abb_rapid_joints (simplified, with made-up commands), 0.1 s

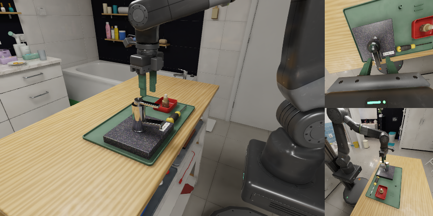R joints -19 26 82 0 72 -153, 526 92 192, 0 0 -100, -13 -99 0, 40. Torso joints 424. Base. Camera 240 570 419, 38 -80 -47, -89 -45 3
MoveAbsJ [-19.0,25.7,82.2,0.0,72.1,-153.4], v10, fine, tool0;
g_MoveTo 39.7;
Set_torso [424.4];
Set_base [0.0,0.0,0.0];

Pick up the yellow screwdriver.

MoveAbsJ [-15.0,23.1,84.0,0.0,72.9,-135.0], v300, fine, tool0;
g_MoveTo 45.6;
